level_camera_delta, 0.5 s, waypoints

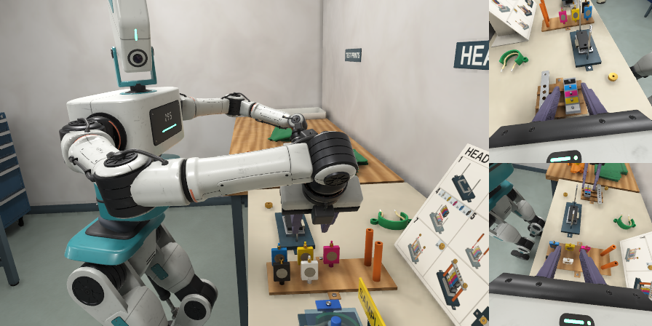R 114 339 623, 1 76 66, 100 0 -1, 48. L 184 438 1076, -1 71 -71, -100 0 1, 54. Base. Camera 489, -2 30 95, 100 6 0

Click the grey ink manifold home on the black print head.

L500513501500500500460 B500500500
